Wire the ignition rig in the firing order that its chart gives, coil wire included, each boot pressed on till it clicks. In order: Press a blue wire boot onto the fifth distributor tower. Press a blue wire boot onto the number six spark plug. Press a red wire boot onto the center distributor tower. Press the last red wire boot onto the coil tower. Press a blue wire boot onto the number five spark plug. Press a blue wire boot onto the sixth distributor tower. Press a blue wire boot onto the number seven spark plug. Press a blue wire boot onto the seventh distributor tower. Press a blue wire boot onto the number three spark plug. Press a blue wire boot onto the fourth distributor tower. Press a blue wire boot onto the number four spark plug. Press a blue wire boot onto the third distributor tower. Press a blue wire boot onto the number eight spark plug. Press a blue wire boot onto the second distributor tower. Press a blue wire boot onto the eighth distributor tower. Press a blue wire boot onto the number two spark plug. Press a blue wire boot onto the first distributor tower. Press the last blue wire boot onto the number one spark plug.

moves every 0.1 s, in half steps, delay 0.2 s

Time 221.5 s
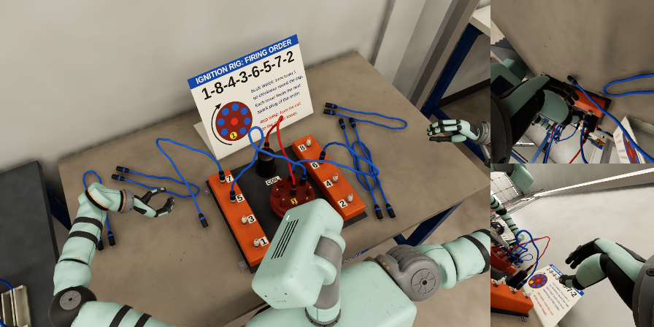C555 R627704414414548514452413502022t512522604i520557605m505557605e661706339 L435734383556531577444446563022t513478605i520443605m505443606e407692293

L510500487473484481500
L510500487475484479500
L511498485475484479500
L511498485473484481500
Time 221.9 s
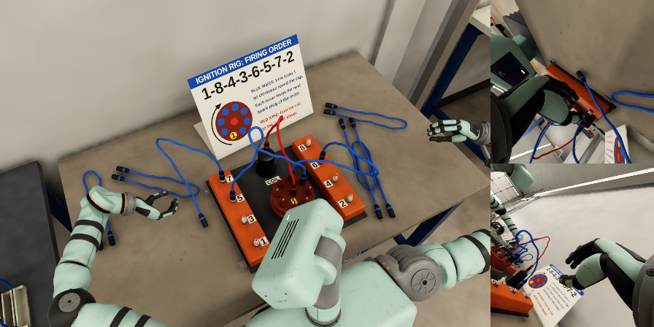C555 R627704414414548514452413502022t512522604i520557605m505557605e661706339 L437735381551539577429468563022t513478605i520443605m505443606e407693292

L510500487475484482500
L510500487475484482500
L510500487473482481500
L510500487475482479500
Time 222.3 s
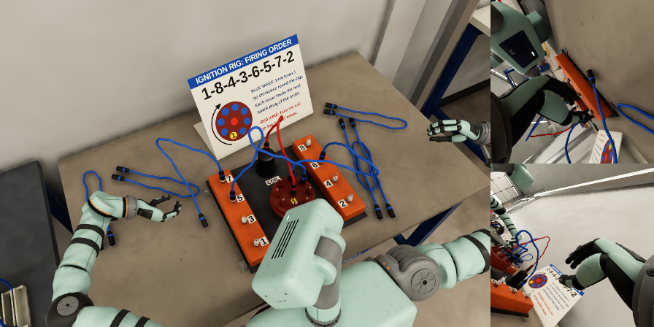C555 R627704414414548514452413502022t512522604i520557605m505557605e661706339 L440736378547547574419491557022t513478605i520443605m505443606e406693290

L510500487475484479500
L510500487473484481500e500494497
L511502488475482482500e499496496
L509500489476482481500e498502491
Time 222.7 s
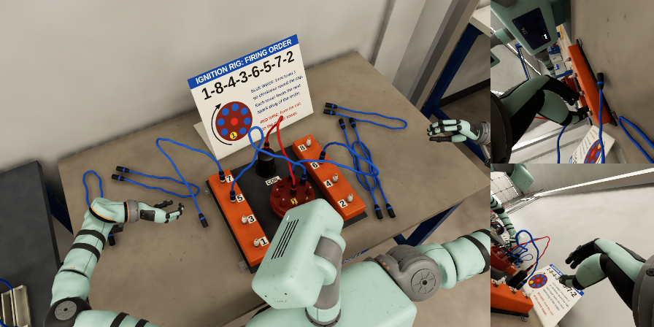C555 R626704414414548514452413502022t512522604i520557605m505557605e661706339 L442737376545555570412515545022t513478605i520443605m505443606e406693288

L508500488475482479500
L508500488476482481500
L510502487475482482500
L509502489475482482500
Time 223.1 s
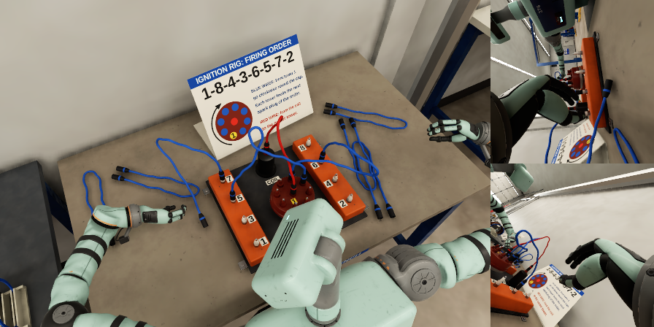C555 R627704414414548514452413502022t512522604i520557605m505557605e661706339 L444738374544561566410535527022t513478605i520443605m505443606e405693285

L508504491476482481500
L509504492475482479500
L509504495475482482500
L507504499479484484500
